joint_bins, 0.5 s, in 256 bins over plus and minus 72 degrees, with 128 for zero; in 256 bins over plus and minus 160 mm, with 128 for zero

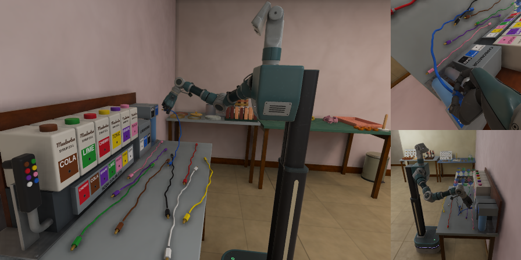R joints 49 50 -13 67 59 -87 -115, 635 -498 1062, 55 -46 -70, 5 85 -52, 3, tips 17 34 106, 22 59 107, 6 45 62, -10 43 56, -22 42 51. Torso joints 781. Base. Camera 261 977 1290, 11 -97 -23, -99 -12 3

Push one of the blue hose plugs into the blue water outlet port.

139 122 123 105 125 133 112 0 128 127 129 128 129 129 128 128 129 128 128 128 128 128 128 128 128 128 128
